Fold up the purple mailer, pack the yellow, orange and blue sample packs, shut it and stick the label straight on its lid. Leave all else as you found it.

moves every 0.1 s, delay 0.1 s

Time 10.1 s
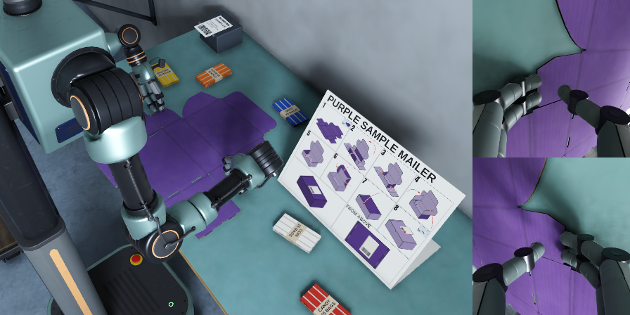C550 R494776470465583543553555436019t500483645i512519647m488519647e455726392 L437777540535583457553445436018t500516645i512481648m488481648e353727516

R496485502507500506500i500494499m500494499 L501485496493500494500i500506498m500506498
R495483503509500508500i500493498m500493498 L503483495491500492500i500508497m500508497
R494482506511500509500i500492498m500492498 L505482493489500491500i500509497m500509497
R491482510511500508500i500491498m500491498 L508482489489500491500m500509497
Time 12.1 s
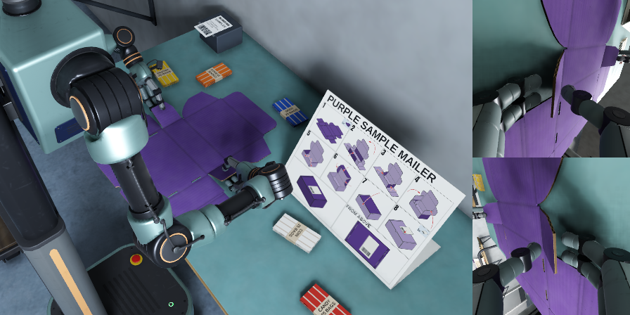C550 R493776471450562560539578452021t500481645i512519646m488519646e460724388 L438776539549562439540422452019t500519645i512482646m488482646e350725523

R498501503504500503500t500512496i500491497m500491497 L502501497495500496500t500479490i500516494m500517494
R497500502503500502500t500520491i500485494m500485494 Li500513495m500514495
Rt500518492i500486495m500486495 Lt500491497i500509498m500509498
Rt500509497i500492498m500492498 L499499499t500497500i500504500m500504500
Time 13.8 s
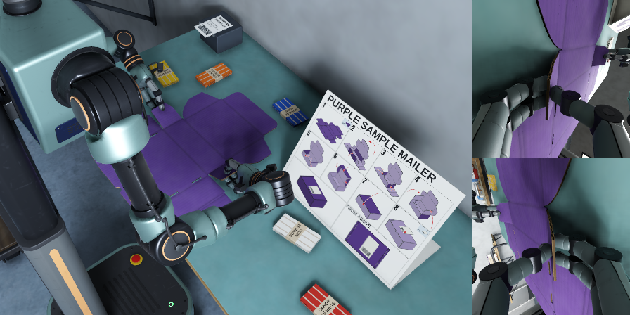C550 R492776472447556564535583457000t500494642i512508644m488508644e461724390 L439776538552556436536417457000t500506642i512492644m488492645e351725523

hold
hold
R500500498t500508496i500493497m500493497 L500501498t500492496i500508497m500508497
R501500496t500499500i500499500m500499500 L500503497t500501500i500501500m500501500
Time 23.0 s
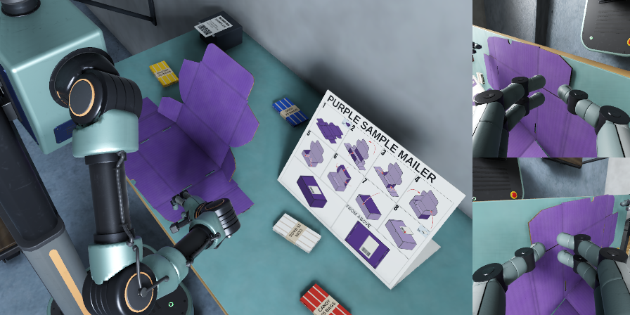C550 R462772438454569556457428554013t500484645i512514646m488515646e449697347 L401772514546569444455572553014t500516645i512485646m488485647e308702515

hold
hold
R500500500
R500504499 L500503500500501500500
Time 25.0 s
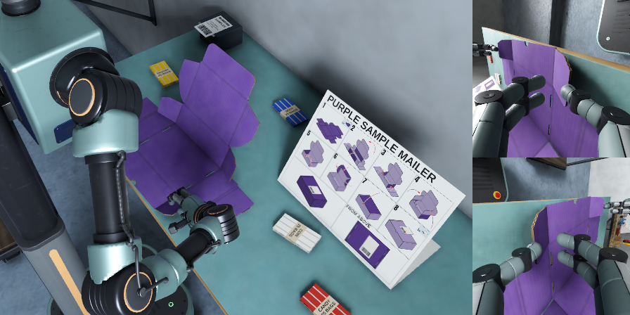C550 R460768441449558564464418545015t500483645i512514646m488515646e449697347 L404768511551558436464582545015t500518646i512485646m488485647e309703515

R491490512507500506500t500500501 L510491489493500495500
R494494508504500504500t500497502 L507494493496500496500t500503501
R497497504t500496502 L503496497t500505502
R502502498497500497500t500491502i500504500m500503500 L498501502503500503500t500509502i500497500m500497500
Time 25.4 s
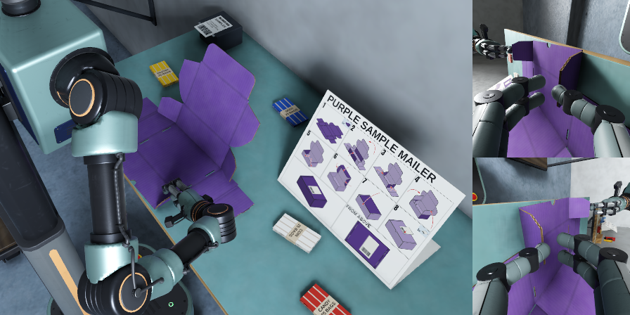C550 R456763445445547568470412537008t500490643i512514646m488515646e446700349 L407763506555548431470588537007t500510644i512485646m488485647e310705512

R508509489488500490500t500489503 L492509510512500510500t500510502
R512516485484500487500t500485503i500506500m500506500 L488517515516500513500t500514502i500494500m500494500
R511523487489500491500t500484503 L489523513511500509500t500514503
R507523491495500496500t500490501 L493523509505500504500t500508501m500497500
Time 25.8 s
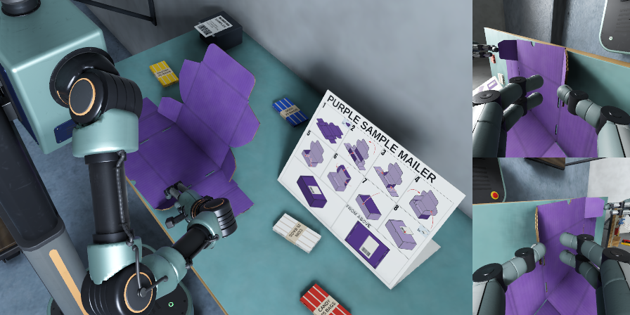C550 R460767441451562561461422548019t500482645i512518646m488518646e449696346 L404767510549563439461578549019t500518645i512482646m488482647e308703514

R504518495t500500499 L496519505t500500499
R499512501t500504499 L500512500t500497499
R494505507 L505504494
R493501509502500501500 L506501491498500499500t500499500m500501500
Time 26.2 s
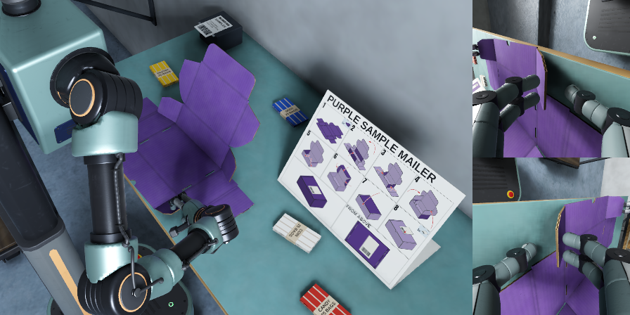C550 R461775439453567558458425552029t500475646i512521646m488521647e445700350 L403775512547567442458574552028t500524645i512479646m488479647e311706511

R494500505506500505500t500505498i500496499m500495499 L504501492494500495500t500495498i500504499m500506498
R496500502508500507500t500502500i500498500m500498500 L502501495492500493500t500498500i500502500m500503500
R497501502506500505500t500504500i500496500m500496500 L502500497493500495500t500496500i500504500m500504500
R498501503504500503500i500497501m500496501 L502500498496500497500i500503501m500503501
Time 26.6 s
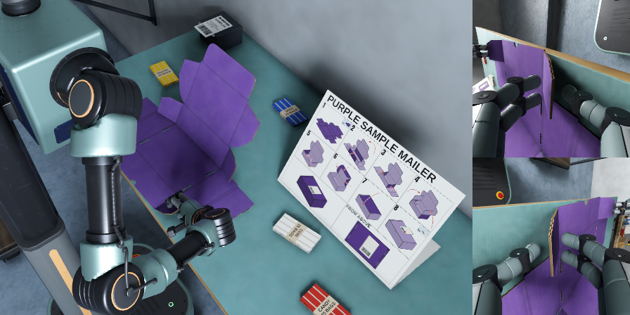C550 R459776442449559563463419546022t500480644i512519646m488519646e442704353 L405776509550559437463580546021t500520644i512481646m488483646e313709508

R499500502t500504500i500496500m500496500 Lt500496500i500504500m500505500
Rt500504500i500496500m500495500 Lt500496500i500504500m500505500
Rt500504501i500495500m500494500 Lt500496501i500505500m500505500
Rt500504500i500495500 Lt500496500i500504500m500505500
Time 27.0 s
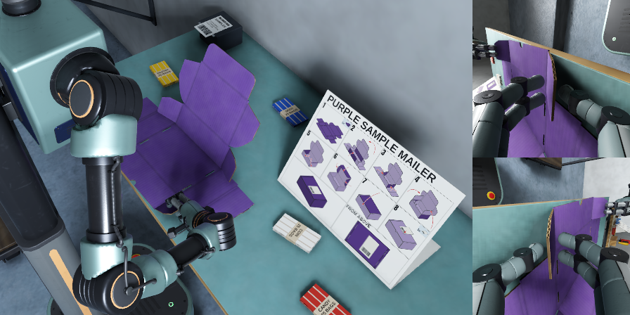C550 R458776443448556565465417543015t500484645i512515646m488514647e441705354 L405776508552556435465583544013t500516645i512485646m488487647e314709508

Rt500504500i500495500m500495500 Lt500496500i500505500m500505500
Rt500505500i500495500m500494500 Lt500495500i500505500m500505500
Rt500504500i500495500m500494500 Lt500496500i500505500m500505500
Rt500505500i500495500 Lt500498500i500505500
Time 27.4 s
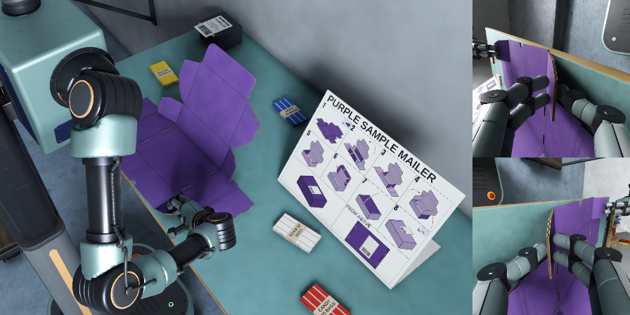C550 R458776443448556565465417543002t500489645i512509647m488508647e441705354 L405776508552556435465583544002t500511645i512491647m488493647e314709508

Rt500506497i500496498m500494497 Lt500496498i500503499m500505498
Rt500517491i500488494m500486493 Lt500484492i500510494m500513493
Rt500526483i500481489m500478487 Lt500474485i500518490m500520489
Rt500527482i500480488m500477486 Lt500472482i500520489m500523487
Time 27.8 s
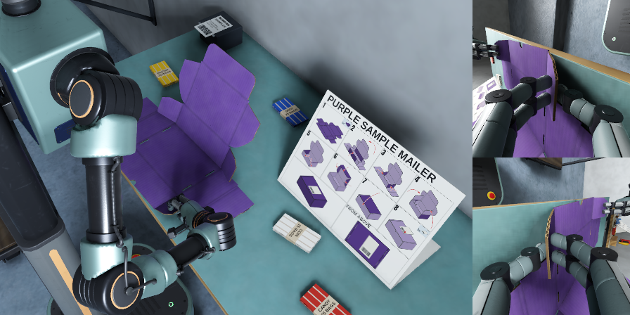C550 R458776443448556565465417543000t500491645i512507646m488506647e441705354 L405776508552556435465583544000t500510645i512494646m488494647e314709508

Rt500527483i500479489m500477487
Lt500473483
Lm500523487
Rm500477487
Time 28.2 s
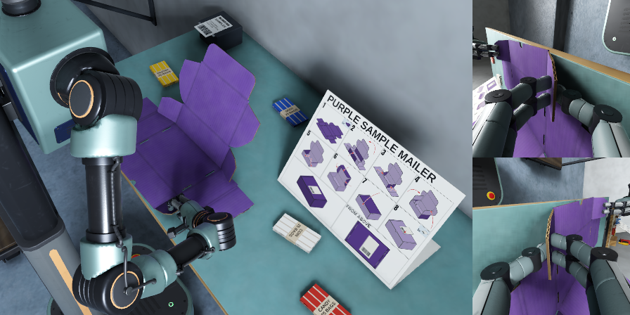C550 R458776443448555565465417543000t500492644i512506646m488506646e441705354 L405776508552556435465583544000t500508644i512494645m488494646e314710507

R500498500497503503500 L500498500498497503500
R500496501493507508500 L501496498493492509500
R501495501488512514500 L502495498488487515500
R503495502485517520500 L504495501484483519500
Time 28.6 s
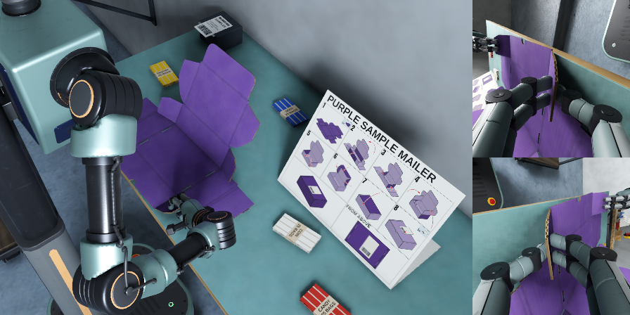C550 R458775443448556564476418551000t500492644i512505645m488507647e441705354 L406775508552556435454582534000t500508644i512495645m488494647e314709507

R505495503483520524500i500482490m500474486 L505495504481481522500i500517491m500526486
R507495504481521525500 L506495506479480523500
R508495505480521526500i500484492m500471484 L507496507479479524500i500515492m500529483
R509497506481521525500 L507497508480479525500
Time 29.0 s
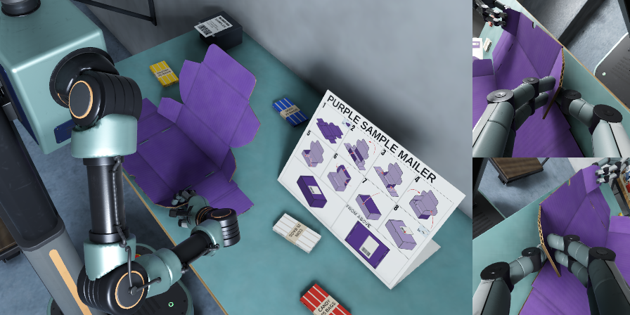C550 R460773444447554565520433572000t500492644i512503644m488510648e444705354 L408773510553554434426567495000t500508644i512498644m488491648e315710509

R509499505481521525500i500487493m500469481 L506499508480479525500i500513494m500531482
R508500504480520525500 L505500507480479524500
R507501503480520525500 L504501506480479525500t500474484i500512495m500532481
R505502502480521524500 L503502505480479525500
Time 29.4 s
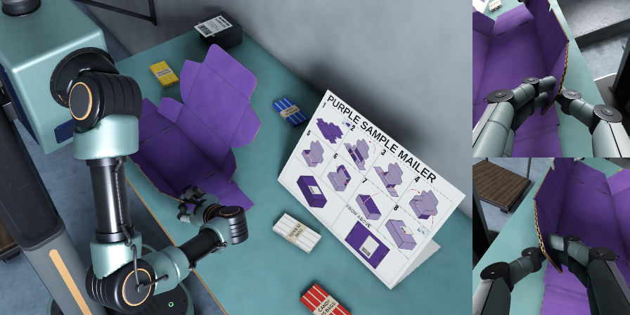C550 R464772446446553565561471574000t500492644i512502644m488510649e446707356 L410772513553553434415529456000t500508644i512498644m488490649e317711511

R504503501479521525500i500488495m500468480 L503503504480479525500
R503503501480520524500 L502503503480480524500
R502502501480520525500 L501502502480480525500m500532480
R502501500480520525500 L500501501480480526500
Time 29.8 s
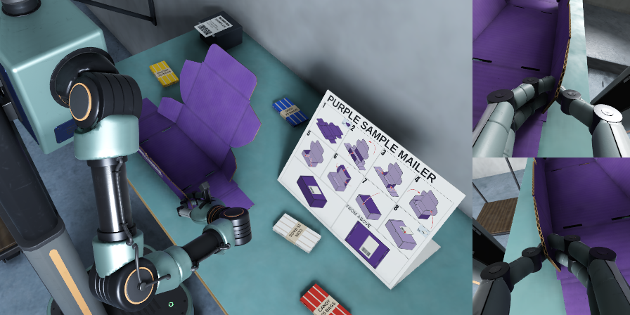C550 R466773447446551567583518553000t500492644i512503644m488510649e447708358 L411773515554551433431482430000t500508644i512497644m488490649e319713512

R501500500480519525500 L500500501480481525500
R501500500479519526500 L500500501479481525500
R501499501480519526500 L501499501479481525500
R502498502481518525500 L503498501479482524500
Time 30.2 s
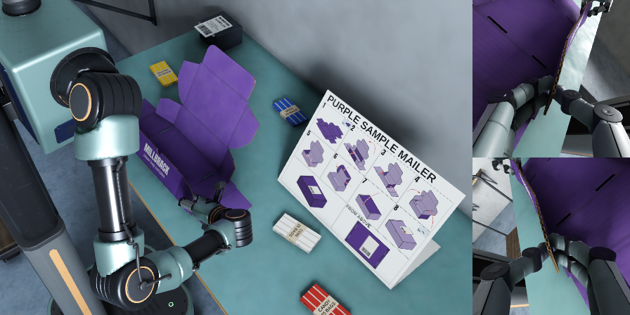C550 R467773447445550567577561518000t500492644i512504645m488509648e447709358 L412774515555550433466439428000t500508644i512496645m488492648e320713512

R503498503480518526500t500525485i500485493 L504499502478482525500
R504499505481518527500 L506499503478482524500
R505500506483517525500 L506500504479483522500
R504501506486513521500 L506501504482486518500
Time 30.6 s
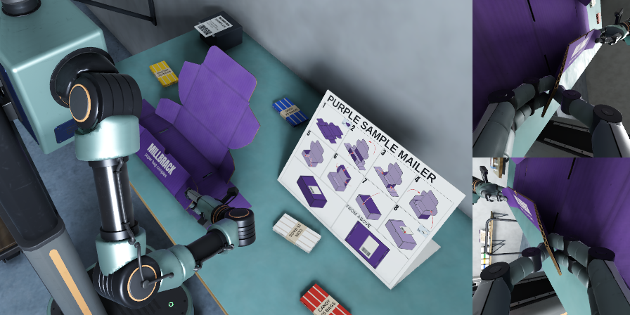C550 R468773449445547568547586479000t500492644i512503645m488510647e448711360 L414773516555547431510414449000t500508644i512497645m488491647e322715513

R503502504490509515500t500527484i500489494m500467480 L505502503487491513500i500511494m500533480
R502502503495506508500t500527483i500491495m500468482 L503501501493495507500i500508495m500531482
R500501501501500499500 L501501499501500498500
R497500499508493489500i500493496 L498500498509506490500i500506496
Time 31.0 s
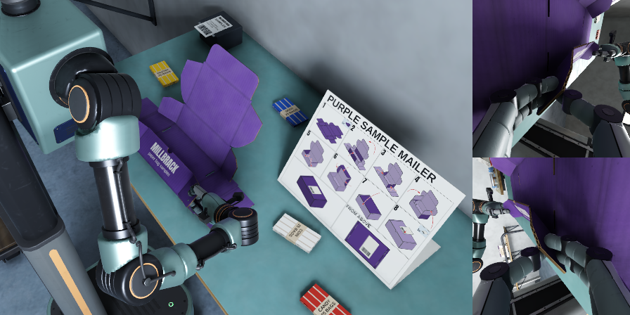C550 R469773450444546569531589466000t500491645i512500644m488512648e449712362 L415773517555546430527411463000t500510645i512500644m488488648e324716514

R496500497514488481500 L496500497516512482500
R495499495518484475500m500466479 L494499496521516477500i500508496m500534480
R495499494520481471500i500489495m500468481 L493499496524519474500i500510495
R495500495521480470500t500526484i500487493 L494500496525520473500i500513494m500530481
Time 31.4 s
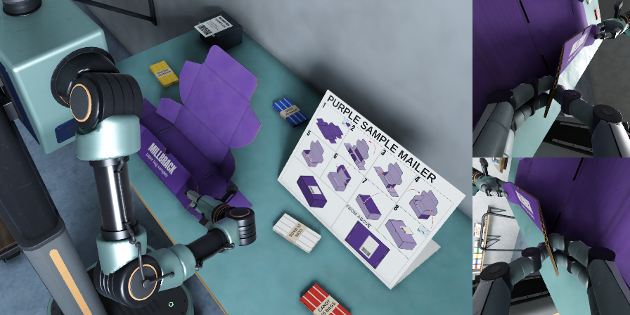C550 R468773449445548568563578496000t500492644i512504646m488507647e448711360 L413773516555548432491422438000t500508644i512496645m488493646e322715513

R496500496521480471500 L495500497524520474500
R498500497521479471500t500525485i500483491m500472482 L496501499524521474500t500475485i500517492m500528483
R499501498521478471500 L498501500524522473500
R499500499521478470500 L499500500524522473500
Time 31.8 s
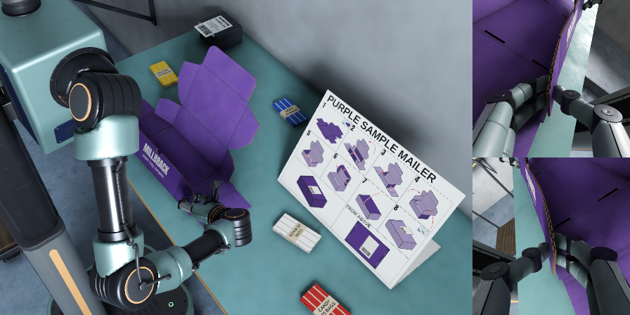C550 R466773447446551567584538539000t500493644i512506646m488506647e447709358 L412774515554551433444462426000t500508644i512494646m488494646e320713512

R499500499520479472500 L499500500523521475500
R500499499517481476500 L499499500520518478500
R503498504515478480500 L505498502517522480500
R510496515514467484500 L516496506513533483500
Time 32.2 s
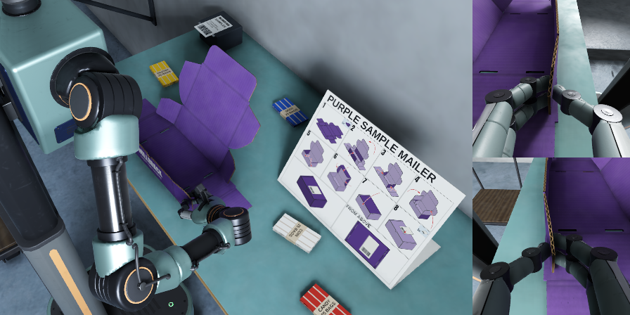C550 R466773447445552566573491568000t500492644i512506646m488506647e447709358 L411773515553552433419509442000t500508644i512494646m488494647e319713512

R514494527514459486500 L529494508511541484500
R511492537515458487500 L538493503510542483500
R505493530510471491500 L529494499507530488500
R500497505500495498500 L505497500502505500500
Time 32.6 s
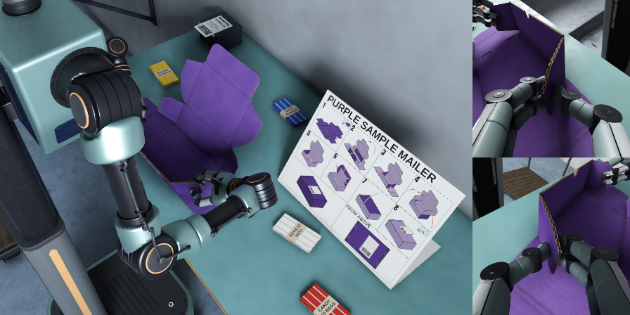C550 R470771458426553541522462590000t500493643i512507646m488506646e453723382 L423771516524553419408538497000t500507643i512493646m488494647e345725514

R496501485493512503500 L485501500498487508500t500477487i500519490m500529481
R492503477490519506500 L475503498495480511500
R493503481492517507500t500514493i500489495m500483491 L479503497495483510500t500487494i500511495m500517491
R497501491496509504500t500502500i500499500m500498500 L491502499t500498499i500501500m500501500
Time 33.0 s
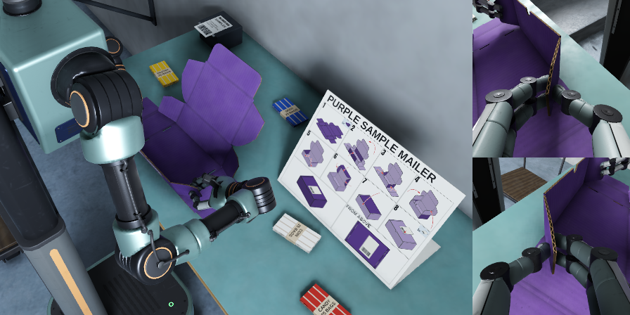C550 R469772453429553546537472589000t500493644i512506646m488506646e453721377 L417772517531553421406528482000t500508644i512494646m488494647e340724515

Rt500499499i500502500m500501500 Lt500500499i500498500m500498500
R502500502t500498499i500503500m500503500 Lt500501499i500497500m500497500
Rt500498499i500504500m500503499 Lt500502499i500496500m500497500
Rt500493500i500508500m500509499 Lt500507500i500491500m500491500
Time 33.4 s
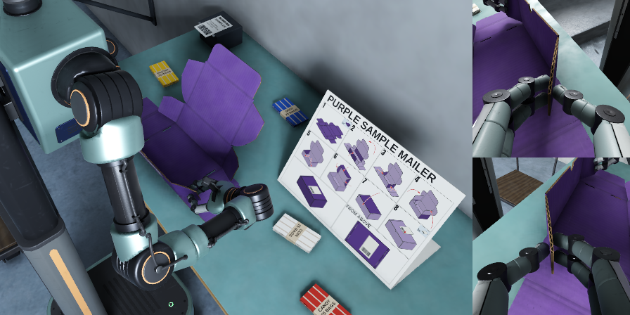C550 R469772452430553549542475587002t500490644i512509646m488509647e452719373 L417772517533553422406525477002t500510644i512491646m488491647e337722515

Rt500491501i500508500m500509500 Lt500510501i500491500m500491499
hold
Rt500497501 Lt500503501m500497500
Ri500502500
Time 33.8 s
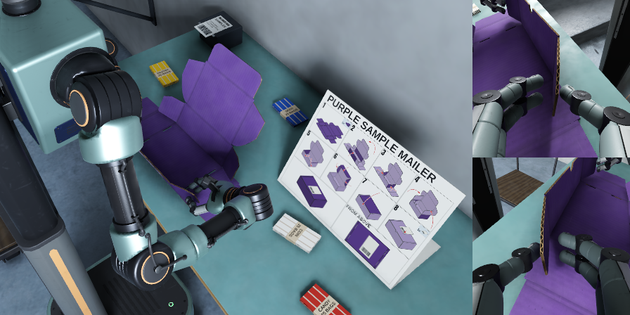C550 R469772452430553549542475587019t500481645i512517646m488517647e452719374 L417772517533553422406525477019t500519645i512483646m488483646e337722515

R505497497 L499498505
R516493493 L496493517500499500500
R527493492497505501500t500492500i500508500m500508500 L496492529500494502500t500508501i500492500m500492500
R534497495492515503500t500484500i500516500m500517500 L500495536500485507500t500517501i500484500m500483500
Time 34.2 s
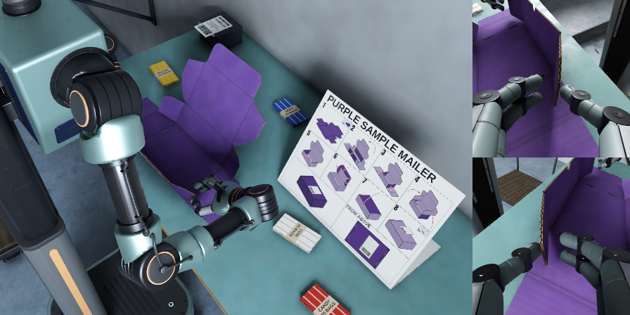C550 R474770450431553549543476587021t500481645i512518646m488518647e455718372 L416770522534553422406524476020t500519645i512482647m488482647e336721518

R534504500487524505500t500477500i500523500m500523500 L505502535499476511500t500524500i500477500m500477500
R528510506483530506500t500474500i500527500m500526500 L508513527499470513500t500526500i500474500m500474500
R519510507485526505500t500473500i500528500m500527500 L507516517500474511500t500527500i500472500m500473500
R508505504492514502500t500475500i500525500m500526500 L503509507501486506500
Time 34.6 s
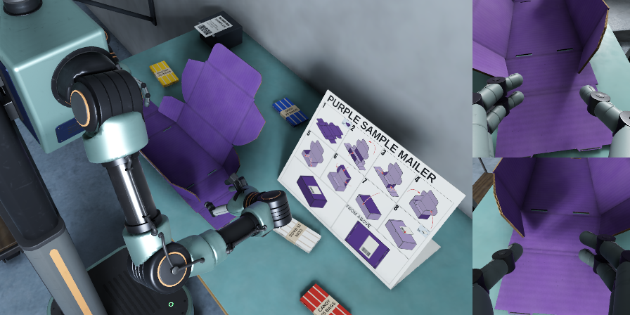C550 R488773451446560560573497568074t500454646i512545647m488545647e461714369 L419774536550560437418509443074t500547646i512455647m488455647e330717525

R501501501498504500500i500518499m500518499 L501502502501496501500t500510499m500489499
Rt500490500
hold
Ri500501500 L499499499500500500500t500501500
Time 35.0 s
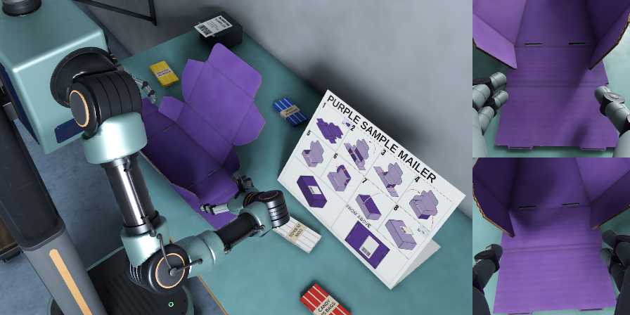C550 R490774452450562561578500563117t500432646i512566646m488566647e460714368 L420775537553561441422507437103t500560645i512440647m488440647e329716524

hold
hold
R499500502t500499500i500502500m500503500 L497507497500499500500
R499501504500499500500 L495513494500498500500
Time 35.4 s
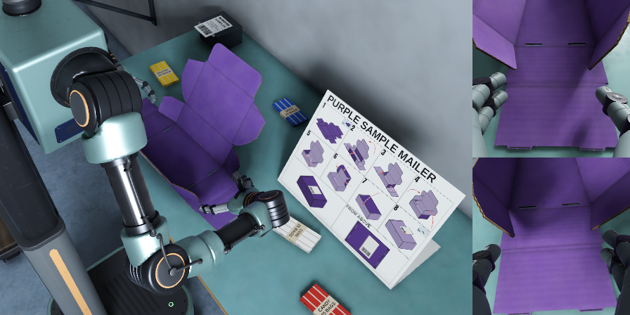C550 R490774452450562561578500563119t500431646i512567647m488567647e460714368 L419775537553561442423507437104t500561646i512440647m488440647e329716524

R499501505 L496512495500498500500
R498501506500499500500 L498508499
R490501514500499500500
R481500524
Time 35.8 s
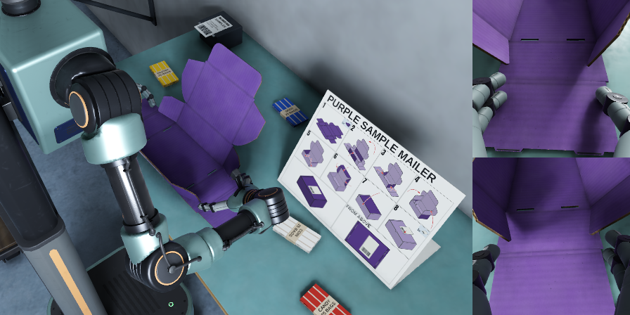C550 R489775455449561560577500564122t500430646i512569646m488570646e460716371 L419778536554561442424507436104t500561645i512440647m488439646e329717522

R474499531
R472499532 Lm500501501
R474499529
R480499523
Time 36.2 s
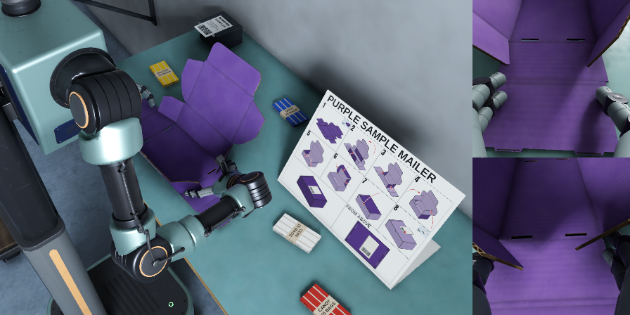C550 R478775467449562560577500564124t500429646i512571646m488570647e450722380 L419778536554561442424507436104t500561645i512440647m488439646e329717522

R488499515i500497501 L499507500m500502501
R496499507
R508500492501499501500i500498501
R519502480503496503500t500501500
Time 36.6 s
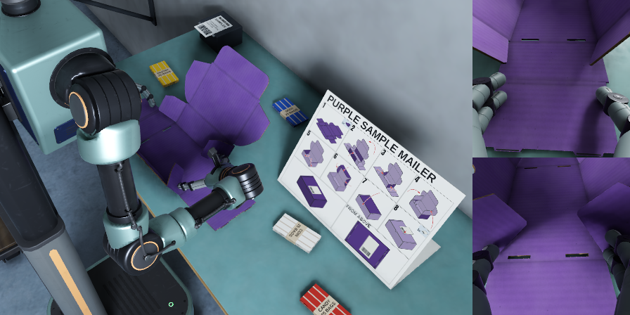C550 R474775471449561560576500565122t500430646i512569647m488570647e445725385 L418778536555561442424507436105t500562645i512440647m488439647e329717523

R528506483505491505500 Lt500499501
R530508491506487506500i500501500 Lm500503501
R520504498504490504500
Rt500499500
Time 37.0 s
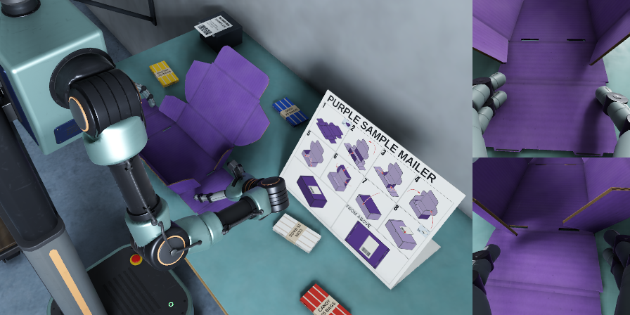C550 R485777465436553556566500575122t500431646i512568647m488570647e459724387 L418778536554561442424507436105t500562646i512440647m488439647e329717523

hold
Lm500502500
R500500500 Lt500498500
Rt500495498i500506498m500505498 Lt500498500
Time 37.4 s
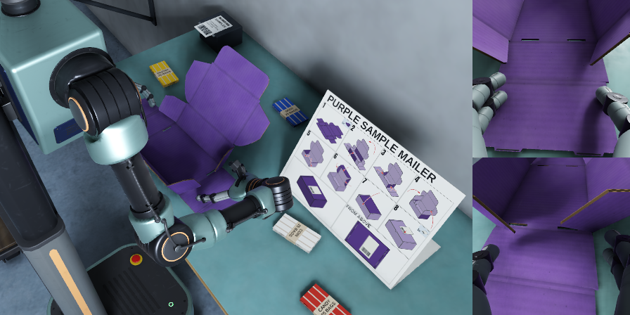C550 R485777465436553555565500576123t500430646i512569647m488570647e461724389 L418778536554561442424507436105t500562646i512440647m488439646e329717523

Rt500484492i500517493m500516493 Lm500503501
Rt500475485i500527486m500526487
Rt500475483i500527484m500527485
Rt500483487m500518488 Lt500497501
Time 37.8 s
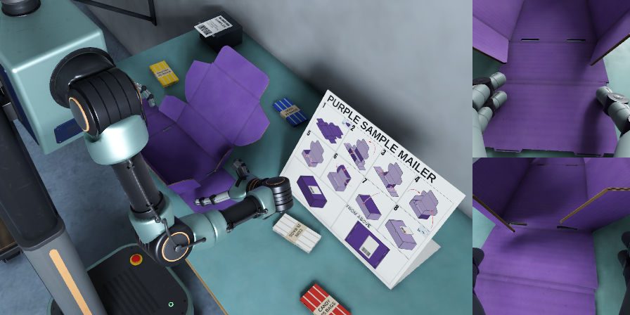C550 R485777465436553555565500576126t500410635i512589638m488589638e461724389 L418779536554561442424507436105t500562645i512440647m488439646e329717523

hold
Lm500504502
hold
hold
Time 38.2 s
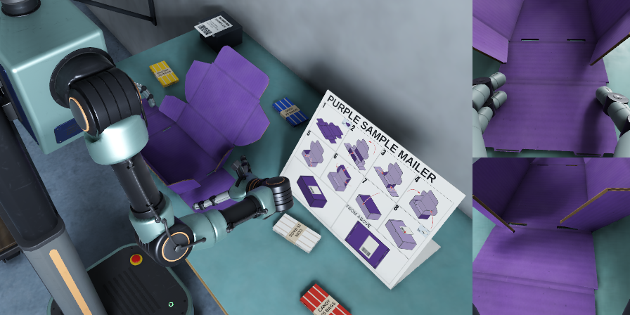C550 R485777465436553555565500576126t500398626i512602629m488602629e461724389 L418778536554561442424507436105t500562645i512440647m488439647e329717523

R497501504
R494502508500501500500 Lm500505501
R493503510
R492503511
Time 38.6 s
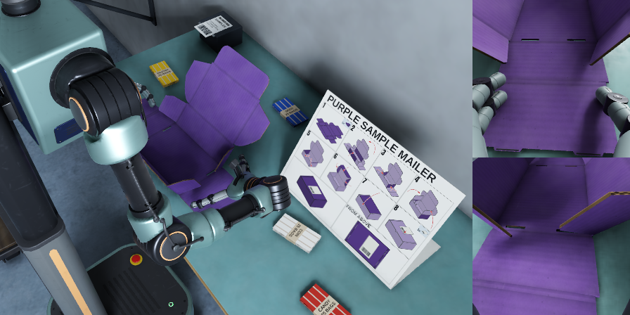C550 R484778467436553556566500575126t500398626i512602629m488602629e460724390 L418778536555561442424507435105t500562645i512440647m488439647e328717522

R492502511 Lt500497501
R492501510
R492501510 Lt500496501
R491501509
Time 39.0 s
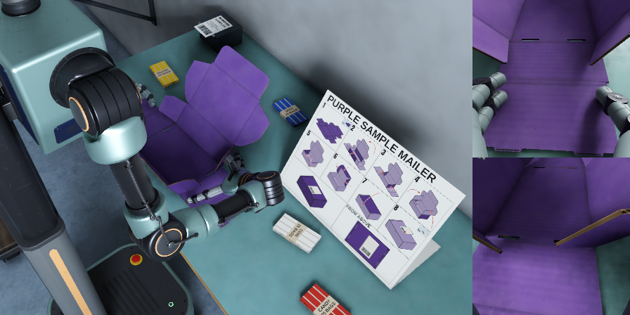C550 R480779472436553556566500575126t500398626i512602629m488602629e457726394 L418778536555561442424507436105t500562646i512440647m488439647e329717523

R490499505
R489497501500501500500 Lm500505501
R488497498500502500500
R487497497500503500500 Lm500506501
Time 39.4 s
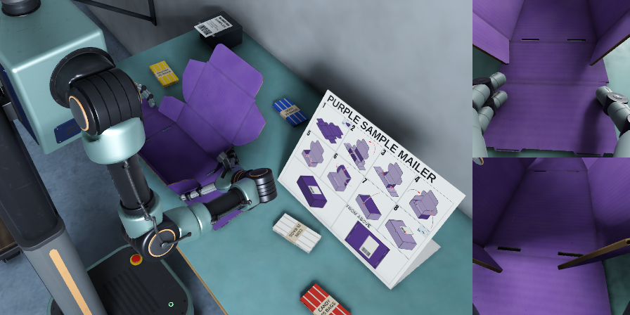C550 R476778473437553557567500574126t500398626i512604628m488602629e453726394 L418778536555561442424507436105t500562645i512440647m488439647e328717523

R486497498500505500500 Lm500506501
R485498499500507500500i500497502 Lm500506501
R487499503500508500500 Lm500506501
R491500506500507500500t500504504m500495503
